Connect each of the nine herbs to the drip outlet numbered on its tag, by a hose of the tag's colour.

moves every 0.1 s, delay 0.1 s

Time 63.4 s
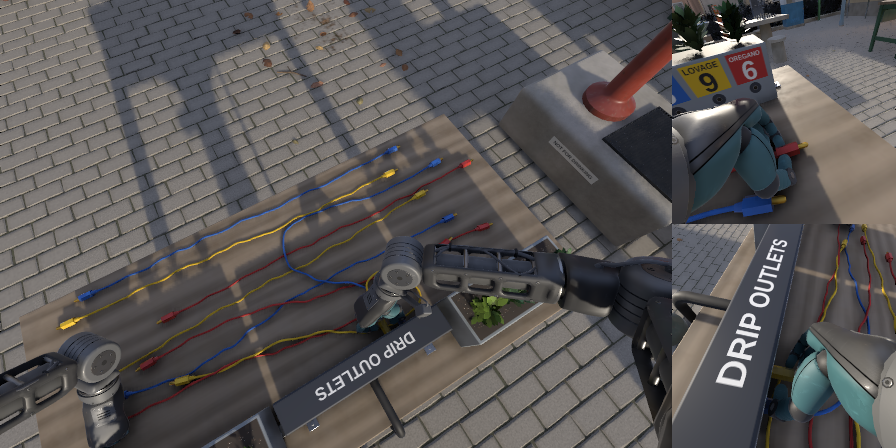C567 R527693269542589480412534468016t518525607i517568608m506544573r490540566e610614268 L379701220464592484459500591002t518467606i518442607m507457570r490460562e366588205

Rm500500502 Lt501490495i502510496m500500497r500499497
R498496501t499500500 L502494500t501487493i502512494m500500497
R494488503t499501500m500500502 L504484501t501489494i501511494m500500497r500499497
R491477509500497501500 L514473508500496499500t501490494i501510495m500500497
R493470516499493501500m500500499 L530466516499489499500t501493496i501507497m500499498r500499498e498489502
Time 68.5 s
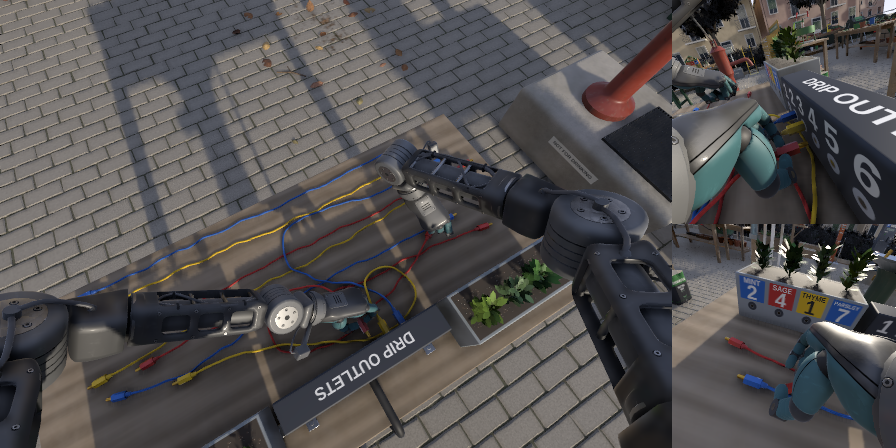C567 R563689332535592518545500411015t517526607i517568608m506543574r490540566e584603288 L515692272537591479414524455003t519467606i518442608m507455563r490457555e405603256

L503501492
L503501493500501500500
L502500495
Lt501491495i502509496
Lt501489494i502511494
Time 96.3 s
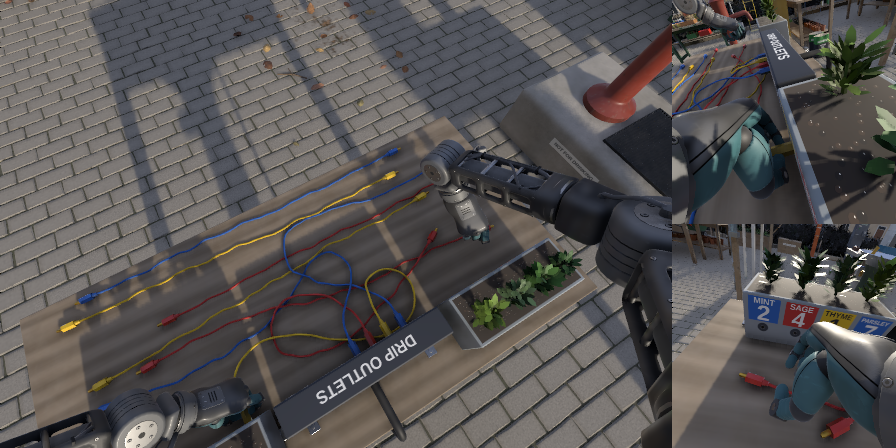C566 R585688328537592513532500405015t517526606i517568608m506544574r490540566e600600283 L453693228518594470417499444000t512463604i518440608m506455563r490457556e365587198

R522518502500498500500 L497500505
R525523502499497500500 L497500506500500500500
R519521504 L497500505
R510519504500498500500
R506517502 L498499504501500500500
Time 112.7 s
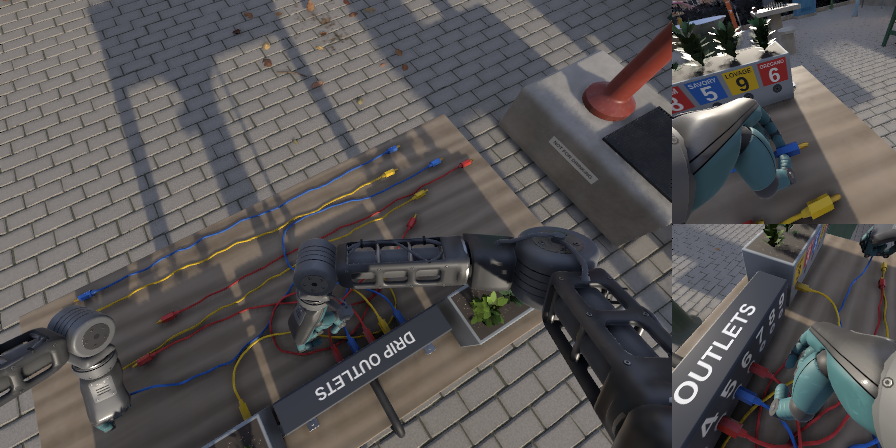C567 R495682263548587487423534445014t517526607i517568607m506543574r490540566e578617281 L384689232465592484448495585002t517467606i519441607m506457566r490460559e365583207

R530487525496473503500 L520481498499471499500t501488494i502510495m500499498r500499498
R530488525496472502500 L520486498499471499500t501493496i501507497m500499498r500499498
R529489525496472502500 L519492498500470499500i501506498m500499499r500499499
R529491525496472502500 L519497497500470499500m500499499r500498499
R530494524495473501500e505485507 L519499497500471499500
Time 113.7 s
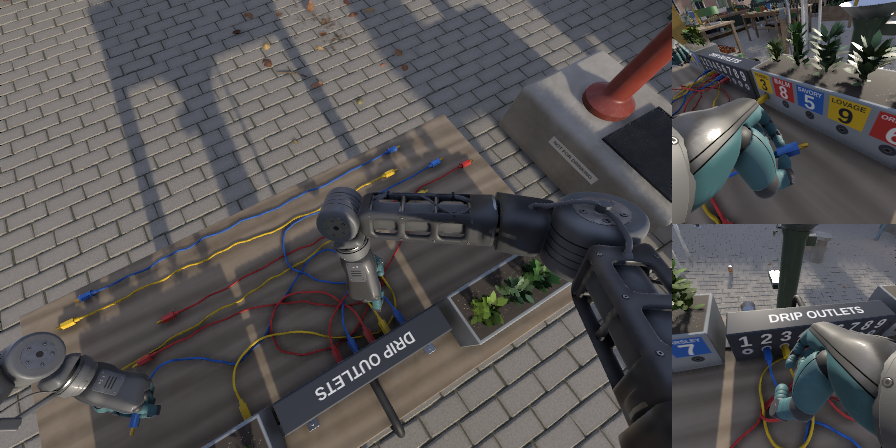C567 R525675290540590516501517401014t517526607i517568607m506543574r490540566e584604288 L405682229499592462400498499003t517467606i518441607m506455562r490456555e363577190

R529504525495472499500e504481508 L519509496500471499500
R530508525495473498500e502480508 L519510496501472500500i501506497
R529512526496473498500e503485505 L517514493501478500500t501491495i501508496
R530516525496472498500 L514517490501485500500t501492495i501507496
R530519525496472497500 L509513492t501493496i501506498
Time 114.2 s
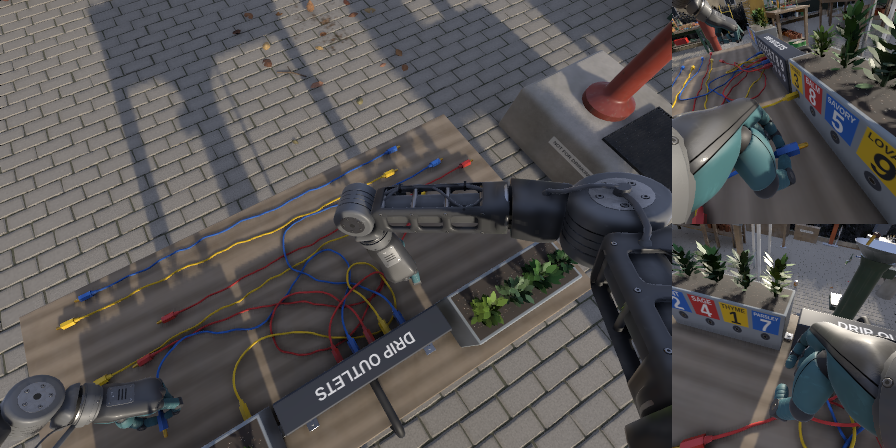C567 R540679303531592526548509413014t517526607i517568607m506543574r490540566e587596290 L415688226516593466411499455003t517467606i518442607m506455562r490456555e363575182

R529520526496472496500 L503505497500497500500
R529521526497473497500
R527520524497474497500 Li501506497
R519512515498483498500
hold
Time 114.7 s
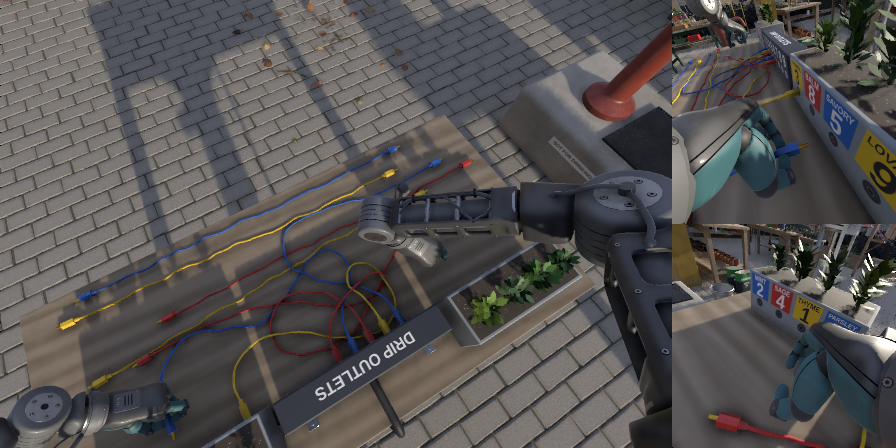C567 R555689316522592532583500444014t517526607i517568607m506543574r490540566e589595290 L416691225518593467413500451003t517467606i518441607m506455562r490456555e363575182

R499500501
hold
hold
L504503492502500500500
L508506484503501501500
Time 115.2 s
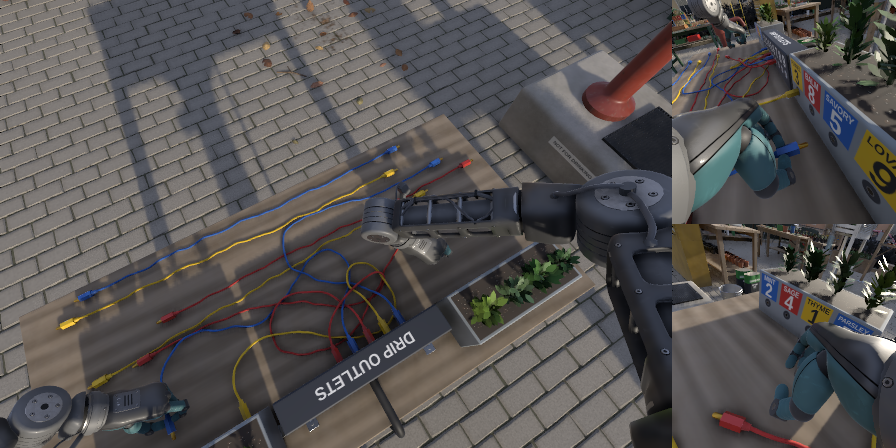C567 R555689317521592533584500445014t517526607i517568607m506543574r490541566e590595290 L416691225518593467413500451003t517467606i518441607m506455562r490456555e363575182

L510506481
L509503485501500500500
L507501489
R500500500 L505500491
L504500492
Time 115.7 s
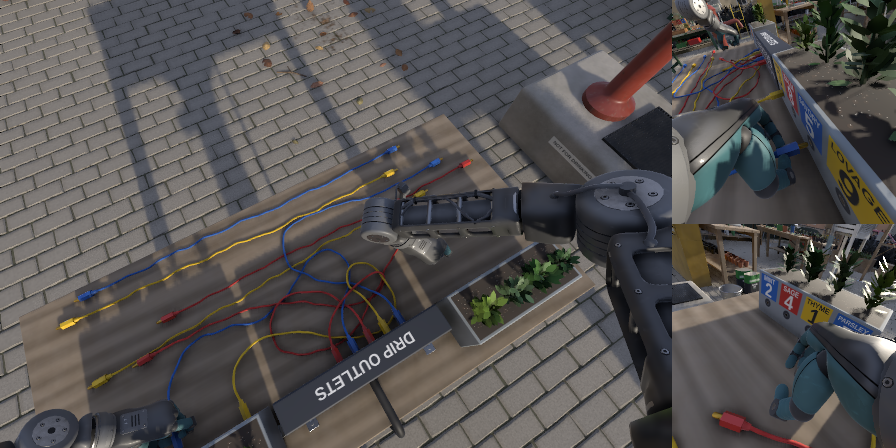C567 R555689317521592533584500445014t517526607i517568607m506543574r490541566e590595290 L420693217517594470413500451003t517467606i518441607m506455562r490456555e364575180

L504500493
L503500495499501499500
Lt502491495i502508496
Lt502490494i502510495
Lt502488493i502512494
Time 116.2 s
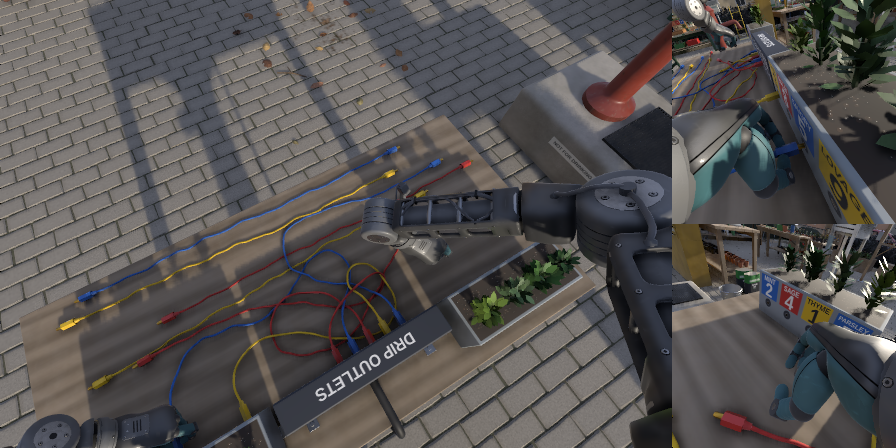C567 R555689317521592533584500445014t517526607i517568607m506543574r490541566e590595290 L421693215518593469412501452003t517466606i519441607m506455562r490456555e364574180

Lt502486492i502513494
L501501496500499500500t503482489i503517491m500500501
L502501493499497500500t505477484i505522486
L503501489499495500500t505476484i505522485
L504501487499495499500t505474482i505524484
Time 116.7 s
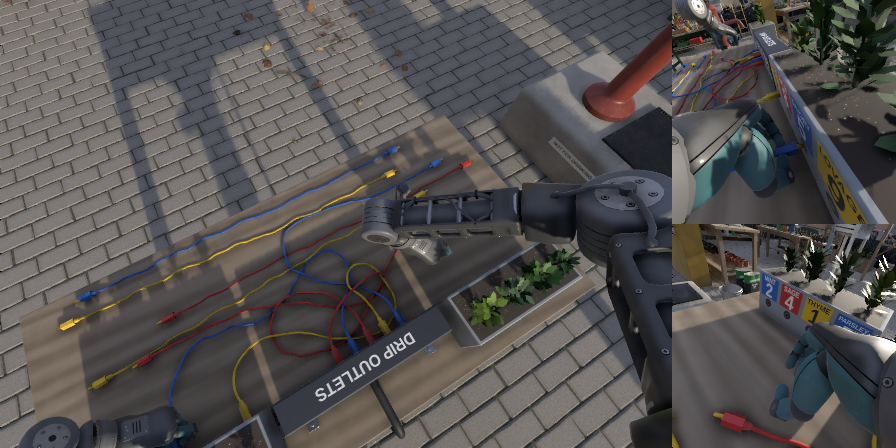C567 R555689317521592533584500445014t517526607i517568607m506543574r490540566e590595290 L421693215518593469414500449002t517465605i519442607m506455563r490456555e364574179

L506501486498495499500m500500499
L508502483497495499500
L509501479497494498500
L509501479t506476484i506525482
L508500480498498498500
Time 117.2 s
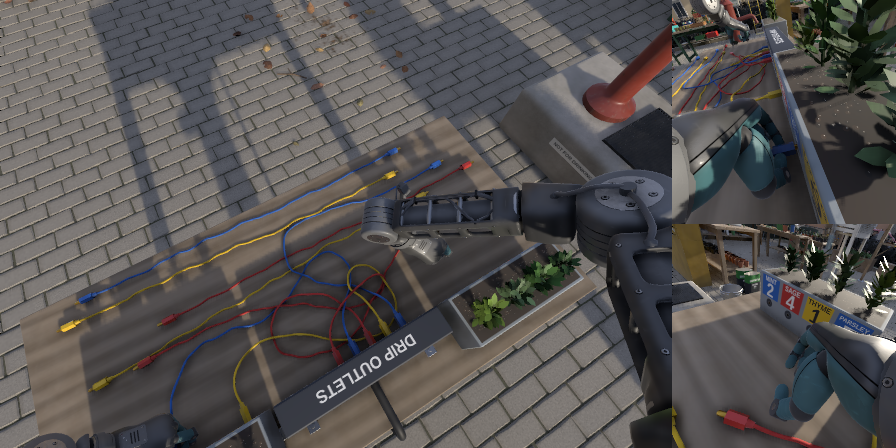C566 R555689317521592533584500445014t517526607i517568607m506543574r490540566e590595290 L422693212522593470419500441000t513463604i518440608m506455562r490456555e364573177

L508501481
L506502483498499499500
L507502483
L508502483
L508501482499500499500
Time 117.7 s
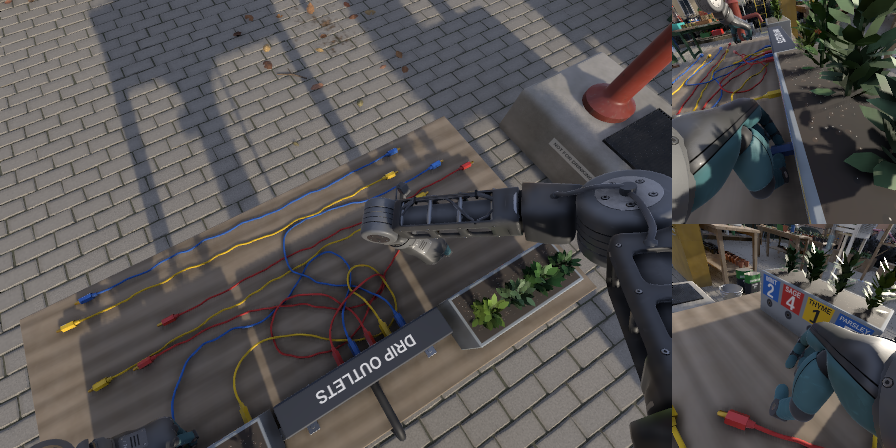C566 R555689317521592533584500445014t517526607i517568607m506543574r490540566e590595289 L423694211523592470421500439000t512462603i518440608m506455562r490456555e364573176

L509500482
hold
L509500482498501498500
hold
hold
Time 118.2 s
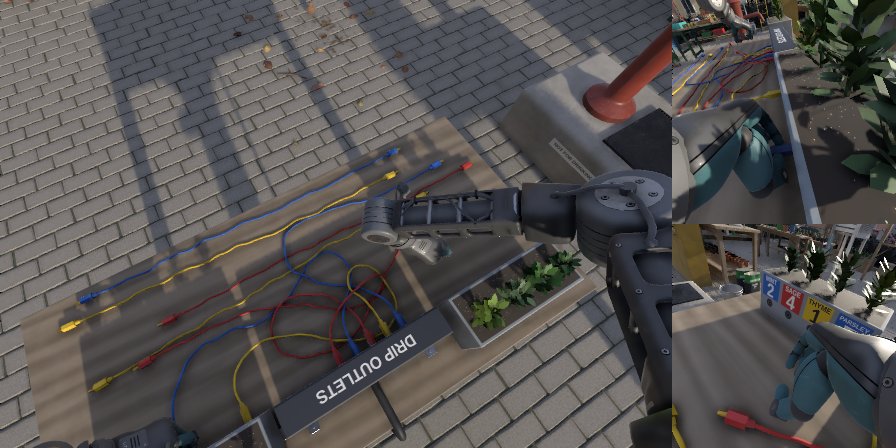C566 R555689317521592533584500445014t517526607i517568607m506543574r490540566e590595289 L423694211524592470421500438000t511462603i518440608m506455562r490456555e364573176

R494508511500499500500 L502500495500501499500
R487513526500498500500 L497500505500501500500
R483517533500497500500 L496500506501500500500
R485517531 L497499505
R491519523500498500500
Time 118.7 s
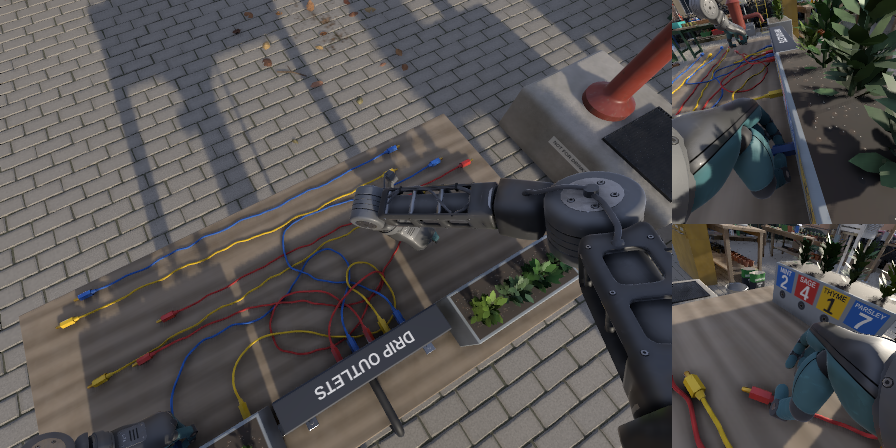C567 R550694328520592533585500448014t517526607i517568607m506543574r490541566e581597291 L422693212524592470421500438000t514463604i518441608m506455562r490456555e364573178

R497519512
R500516504
R499510502
R499505501
R500502501
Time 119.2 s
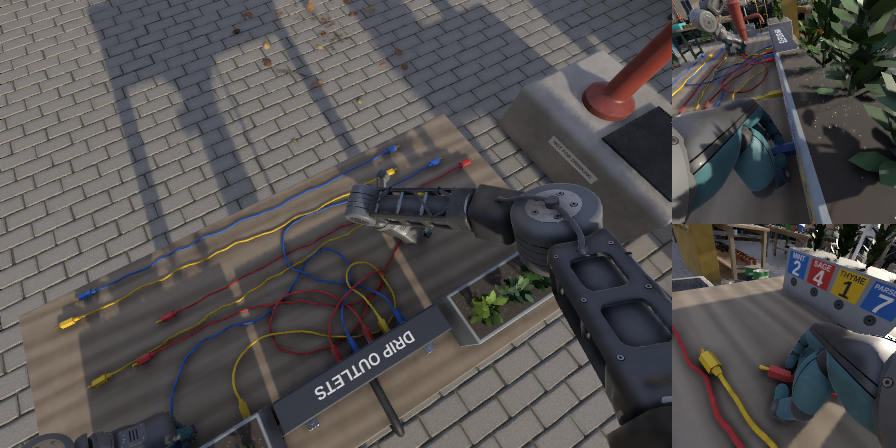C567 R548701333520592533586500449014t517527606i517568607m506543574r490541566e573603290 L422693212524592470421500438000t514463604i518441608m506455562r490456555e364573177

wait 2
R500500501t500504500i500496500 Lt503487493i503514492
R501500502 L498499503t499500500i500501500
R500500501i500495500 L498499502t500502500i500498500
Rt500502500i500495500 Lt501504500i500497499
L499500501t501509502i500493499m500501503r500501503
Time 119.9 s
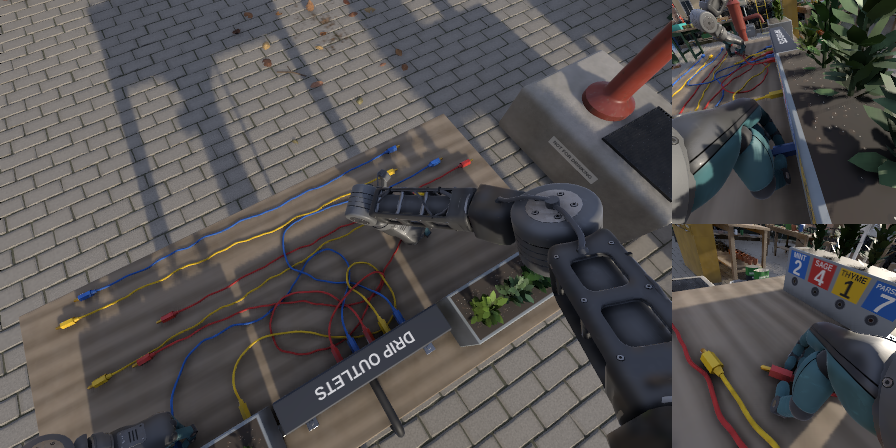C567 R548701333520592534586500449009t517530606i518564607m506543574r490541566e573603290 L422693212524592470421500438003t513465605i518439609m506455562r490456555e364573177

Rt500498500i500495500 Lt502510502i499493499m500501506r500503506
Ri500499500 Lt502505501r500503506
Rt501505498i501495497m500500499r500500499 Lt502501500i499499500m500500506r500502506
Rt501512495i502490494m500500497r500500497 Li500501500m500500506r500500505
Rt501514494i502488493m500500497 Lt501500500
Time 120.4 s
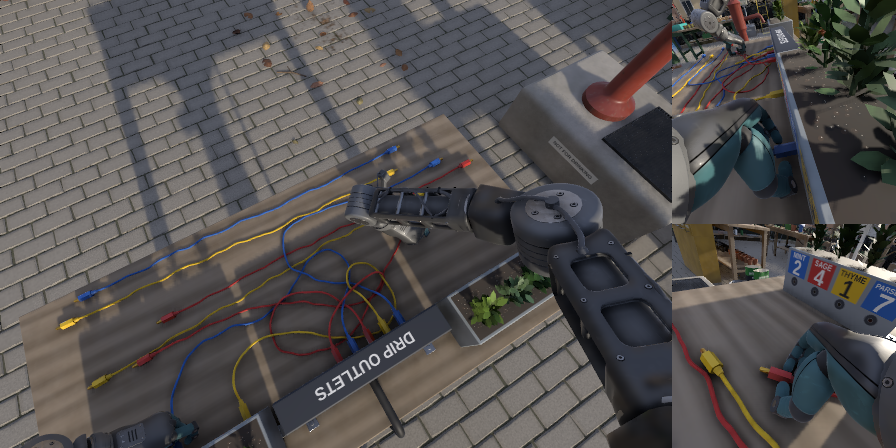C567 R548701333520592534586500449006t517530606i518560607m506543574r490541566e573603290 L422693212524592470421501438015t516474606i517431608m506456569r490460562e364573177

Rt501508497i501493497m500500497r500500497 Lt501500500m500500503r500500502
R500498500i501494499m500500497r500500497 L500499501
R500489498500501500500t501507497m500500497e504491504 L498492503
R500478496500503500500m500500497r500500497 L495483507500501500500
R505473496500511500500 L491474512500504500500
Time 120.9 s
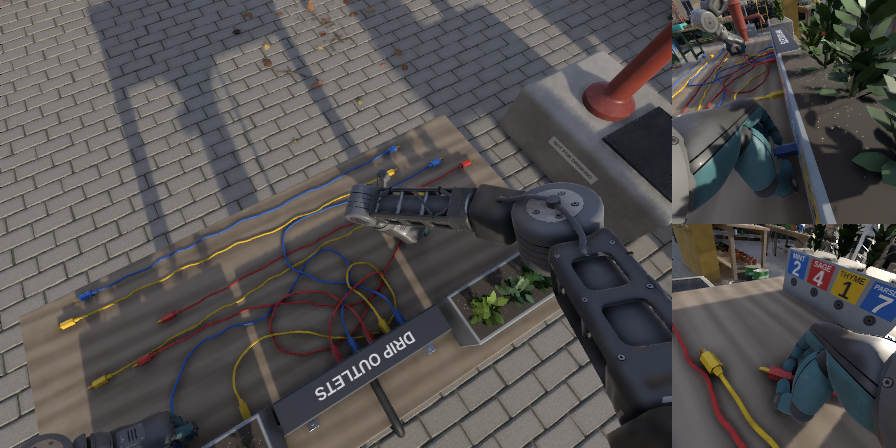C567 R548700332520592533586500448003t518533606i518558607m506543569r490541561e574602291 L421692213524592470421501438015t517474606i517432608m506456574r490460566e364572176

R510475496500521500500i501493496m500500497r500501497 L486469517500509500500
R515477497500527500500t501507496i501492496m500500497 L482473519500516500500
R515478498500528500500i501493497r500501498 L480479519500524500500
R516480499500529500500m500501498r500501499 L479485520499528500500
R516483498499529500500r500501499 L479487520499528500500
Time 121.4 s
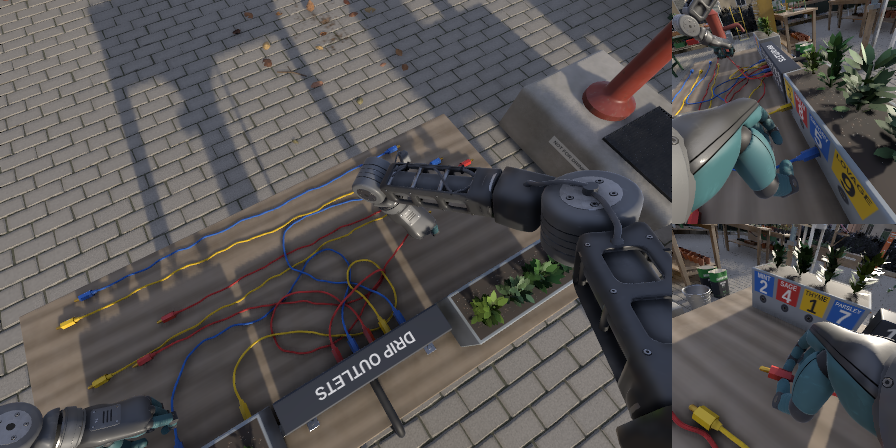C567 R553687330530592525563501422003t517533606i518558607m506543564r490542557e580597292 L414679221517593466410501456014t517474606i517432608m506456574r490460566e365568174

R517487497499528500500e511496499 L478490520500528500500
R517491497500528500500 L479494518500528500500
R517495498500528501500 L479497519499529500500
R517499498500528501500 L480499519499529500500
R517500498500528500500 L479501519500528500500
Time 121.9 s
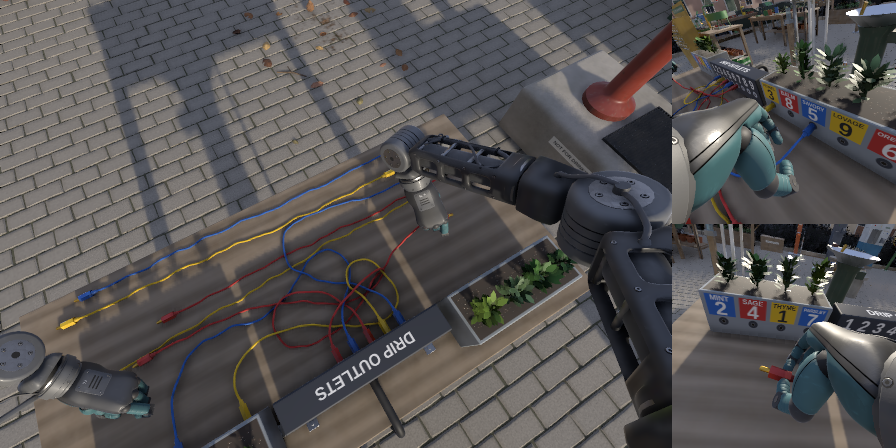C567 R562681328538592507517500402003t517533606i518558607m506544563r490543556e587596291 L402674230498592462400500505015t517474606i517432608m506456574r490460566e363575186

R517501497500528500500 L479503518500528500500e501510532
R517501497500528501500 L479508517500528500500e503511534
R518502497500528501500 L479512519500528500500
R518502498500528501500 L480518517499528500500
R518504497500528500500 L480522518500528500500
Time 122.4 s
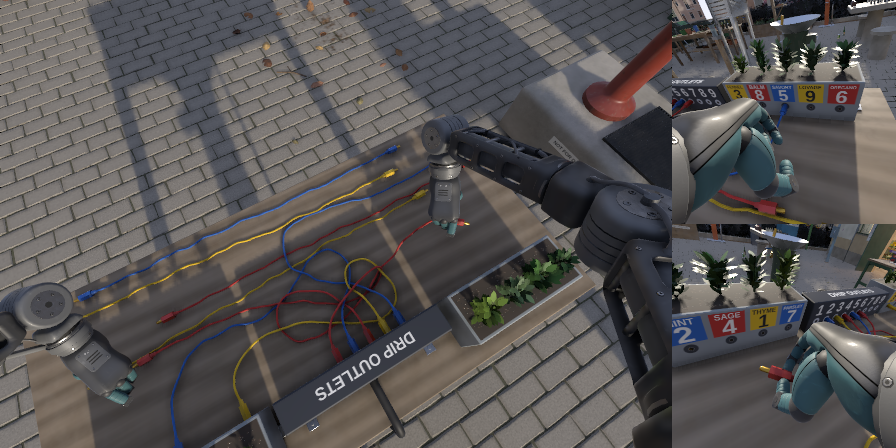C567 R571681326536592488468501405003t517533606i518558607m506544563r490543556e594598287 L391677240480592467415500552015t517474606i517432608m506456574r490460566e364582203

R518505498500528500500e518499491 L479525517500528500500
R518506497500528500500 L480525516500527501500
R518506497500528501500 L487516511500519501500
R519507496500527501500 L495506505
R517511493500522501500
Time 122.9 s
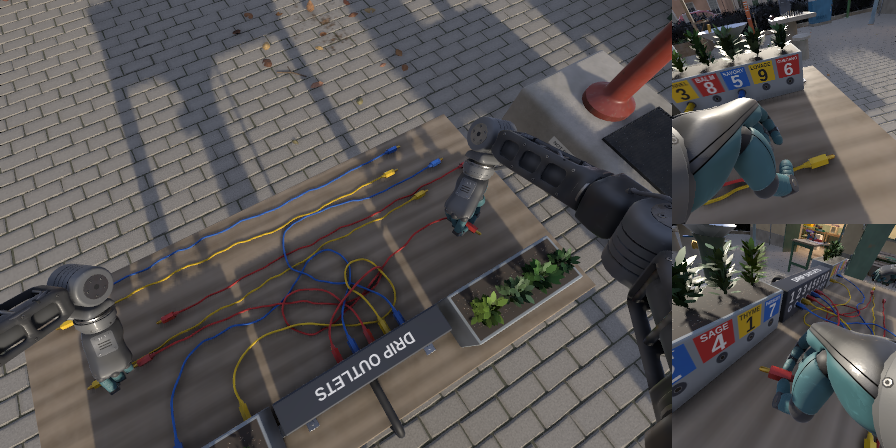C567 R579684324526592472426500432003t517533606i518558607m506544563r490543556e603599282 L381688249467592479447500585015t517474606i517432608m506456574r490460566e369589216

R513515491501515500500 L499500499
R507512493501508500500
R503506497
hold
hold
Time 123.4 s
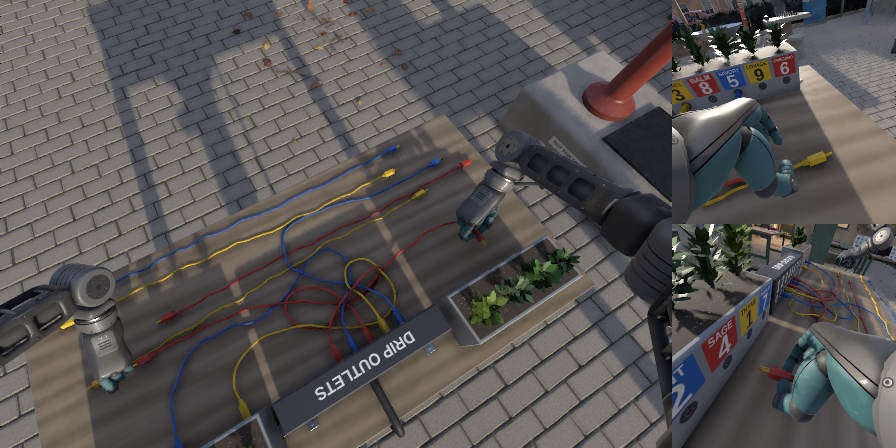C567 R585689321518593467412501452003t517533606i518558607m506544563r490543556e610601277 L381688249466592479447500585015t517474606i517432608m506456574r490460566e369589216

R504504493
R508508486500501501500
R510510481500502501500
R510509482501503501500
R508506485
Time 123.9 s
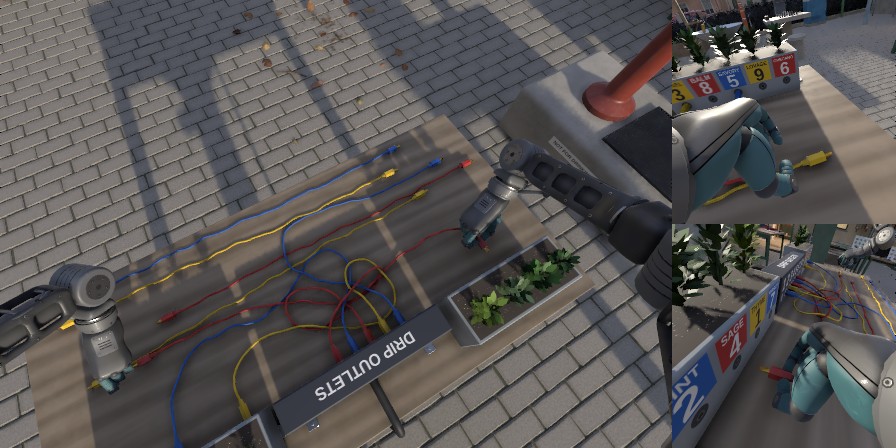C567 R587692316517593467412500453003t517533606i518558607m506544563r490543556e614601274 L381688249466592479447500585015t517474606i517432608m506456574r490460566e369589216

R508502487
R506500490
R505500492
R504501493499500500500
R504501493
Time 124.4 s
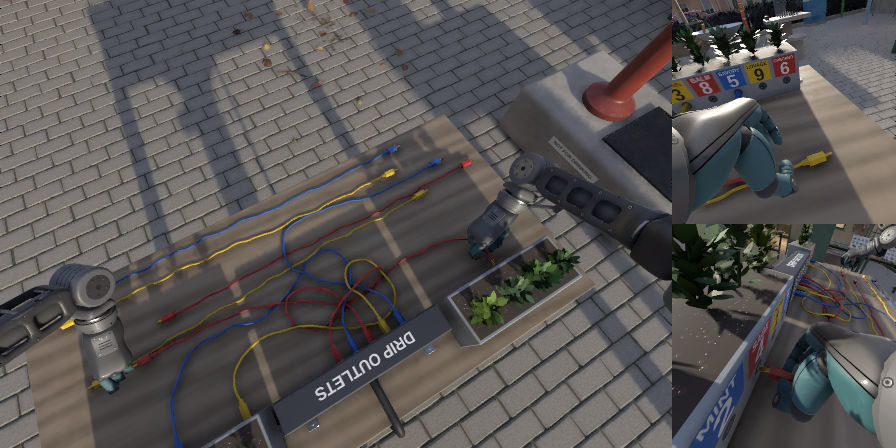C567 R591693310516593468411500454003t517533606i518558607m506544563r490543556e620600269 L381688249466592479447500585015t517474606i517432608m506456574r490460566e369589216

R503501495
Rt501508495m500501500
Rt502510494i502491496
Rt502511493i502489495
R503501497t503515491i503486492
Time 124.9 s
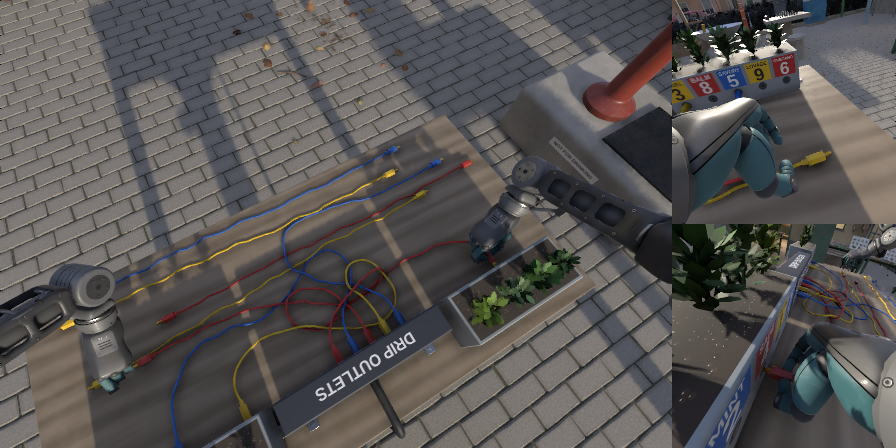C567 R591693308516593467411499454003t517534606i518559607m506545563r490543556e621600268 L381688249466592479447500585015t517474606i517432608m506456574r490460566e369589216

R505502495499503499500t504522485i504479486
R508502493499505499500t505523484i505477485
R509503492499505499500t505525483i505476484
R509502491499505500500
R512503488498506499500
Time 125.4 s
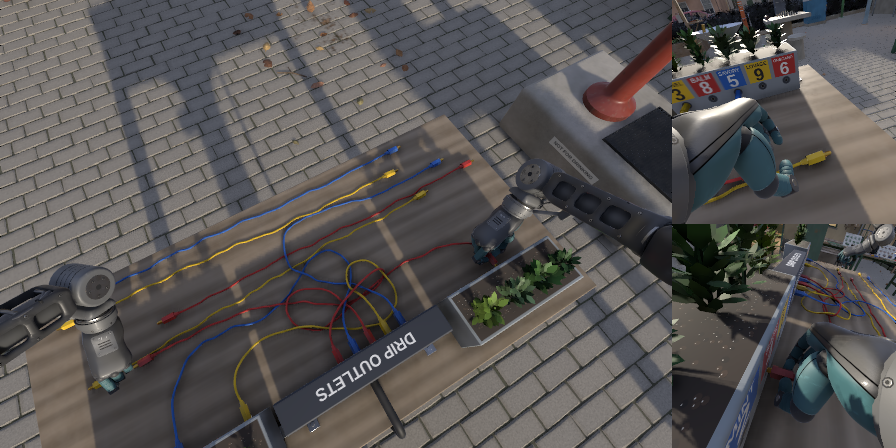C567 R592694307515593466409500459001t516536605i519559607m506545563r490543556e622600266 L381688249466592479447500585015t517474606i517432608m506456574r490460566e369589216

R515504485497507499500i506475483
R515505485497505498500e506496495
R514505486t507522485i506475482
R514504487499501499500
R514503487
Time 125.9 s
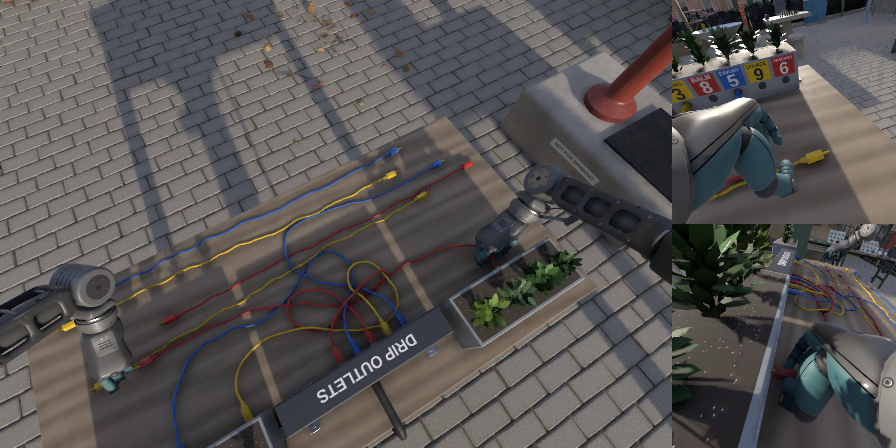C566 R594694306512592463405500467000t513538603i518559607m506545563r490543556e624599265 L380688249466592479447500585015t517474606i517432608m506456574r490460566e369590216

R514503486499501499500 L504502496
R512503487
R512504487
R512505486498500499500
hold
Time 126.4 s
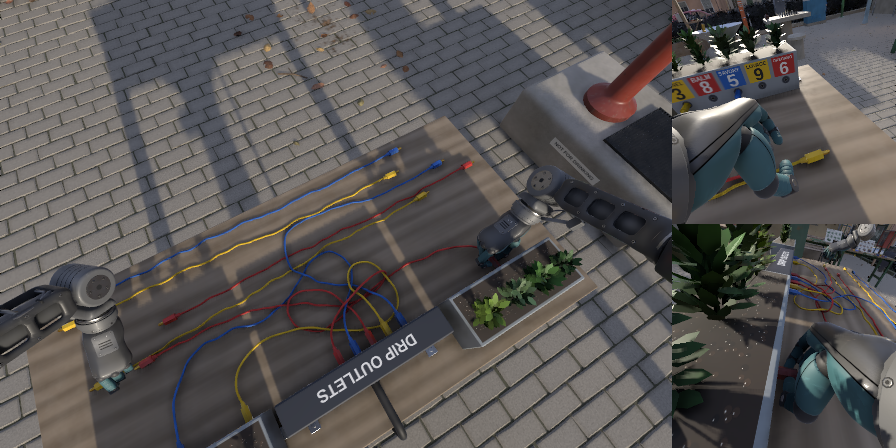C566 R594694305512592463405500469000t512538603i518560607m506545563r490543556e625598264 L380688249466592479447500585015t517474606i517432608m506456574r490460566e369590216

hold
R512505487
hold
R511505488 L502503495
R504502497 L493509491500501499500
R498500505500500500500 L485517486
R497499506 L482521483
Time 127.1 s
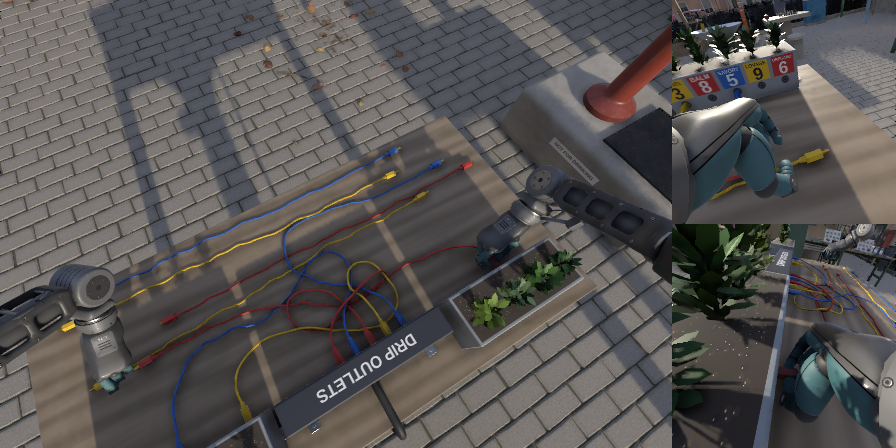C566 R594694305512591461405500469000t512538603i518560607m506545563r490543556e624599264 L379689249466592480448500585015t517474606i517432608m506456574r490460566e369590216

L485521488500501500500
L489519494
L495516497
L498512500
L499508501
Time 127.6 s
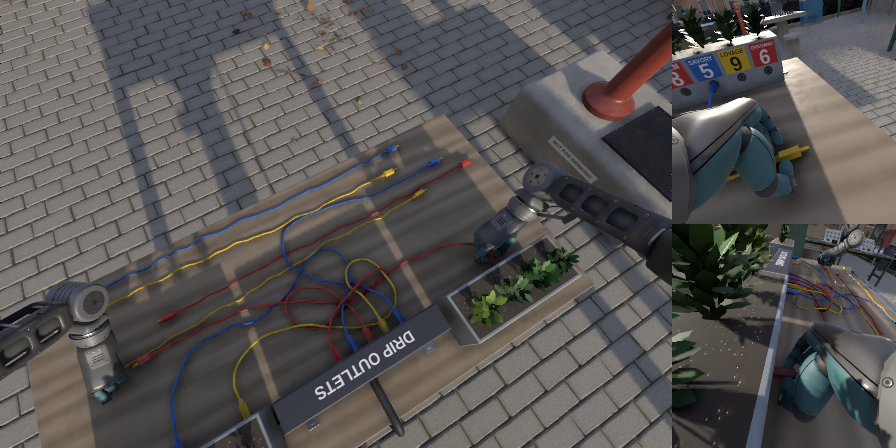C567 R593694306512591461405500469000t514537603i519559607m506545563r490543556e623599266 L372699243467592480449500586015t517474606i517432608m506456574r490460566e370593216

L500504502
L500502501
hold
hold
R499499503t504512494i503485492 Lt500496501i501505500
Rt499500500i500499500 L499500500
